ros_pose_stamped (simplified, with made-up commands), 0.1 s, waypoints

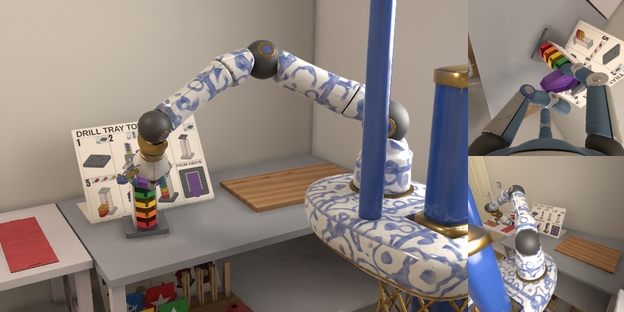R 395 495 191, 61 -15 -78, 76 -17 62, 53, tips 0 28 103, 33 17 147, -33 17 147. Base. Camera -894 973 688, 83 -47 -29, -50 -87 -2
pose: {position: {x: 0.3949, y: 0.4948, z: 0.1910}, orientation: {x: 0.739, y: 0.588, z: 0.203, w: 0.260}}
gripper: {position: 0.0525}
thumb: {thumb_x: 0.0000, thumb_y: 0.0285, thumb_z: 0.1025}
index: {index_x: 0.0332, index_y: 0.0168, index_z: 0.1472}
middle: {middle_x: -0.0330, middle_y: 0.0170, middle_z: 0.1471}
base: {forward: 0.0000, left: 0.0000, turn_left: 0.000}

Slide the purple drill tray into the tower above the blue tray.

pose: {position: {x: 0.4012, y: 0.4933, z: 0.1905}, orientation: {x: 0.738, y: 0.589, z: 0.204, w: 0.258}}
gripper: {position: 0.0386}
thumb: {thumb_x: 0.0000, thumb_y: 0.0284, thumb_z: 0.1019}
index: {index_x: 0.0113, index_y: 0.0129, index_z: 0.1413}
middle: {middle_x: -0.0113, middle_y: 0.0139, middle_z: 0.1413}
base: {forward: -0.0003, left: -0.0003, turn_left: 0.000}
